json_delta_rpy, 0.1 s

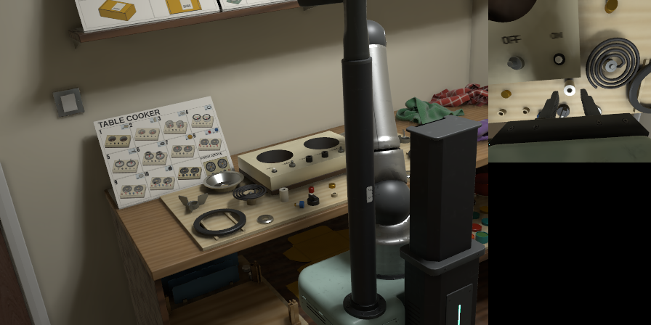R 439 -286 79, 0 0 -100, 0 -100 0, 42. Base. Camera -793 698 690, 86 -37 -36, -43 -89 -11

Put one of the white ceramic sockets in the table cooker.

{"arm": {"position": {"x": -0.4, "y": -0.2, "z": -7.6}}}
